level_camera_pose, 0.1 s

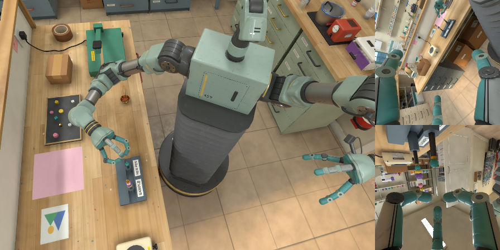R -154 872 305, 76 19 -62, 60 -57 56, 26, tips 0 -21 133, 18 11 133, -18 11 133. L 470 654 191, -87 49 -12, 10 41 91, 142, tips 0 82 147, 71 -41 147, -71 -41 147. Base. Camera 1037, 10 88 47, 99 -11 0
R462718326576519438560443556026t500500500i500500500m500500500 L617664298413549488510541591142t500500500i500500500m500500500 B500500500

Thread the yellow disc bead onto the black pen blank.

R460713328568550446573450545026 L617664298413548488510541591142
